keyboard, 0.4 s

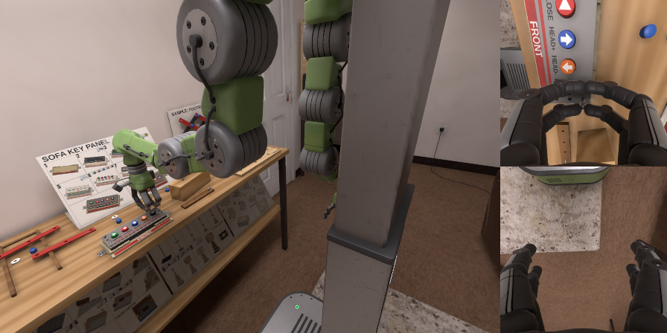R 371 720 854, 0 100 0, -77 0 63, 126, tips 18 -74 147, 18 74 147, -18 74 147, -18 -74 147. L -416 458 687, -2 100 -2, -78 0 63, 0, tips 18 8 130, 18 -5 130, -18 -10 132, -18 9 131. Base. Camera 1330, -4 43 90, 100 9 0

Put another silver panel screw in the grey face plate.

L> d1 r6
